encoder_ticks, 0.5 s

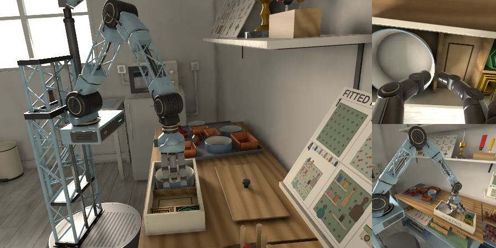R joints 19 34 -19 109 14 38 30, 576 -360 92, 0 -4 -100, 23 -97 4, 11, tips 0 -18 176, 30 124 158, 0 16 178, -30 124 158. Torso joints 428. Camera 789 -1322 604, -15 94 -30, 99 14 -6
2266,2434,1832,3293,2209,2477,2392,11,0,-18,176,30,124,158,0,16,178,-30,124,158,428

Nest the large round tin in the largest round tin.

2263,2421,1822,3285,2199,2492,2396,31,0,-29,176,30,125,158,0,27,178,-30,125,157,428
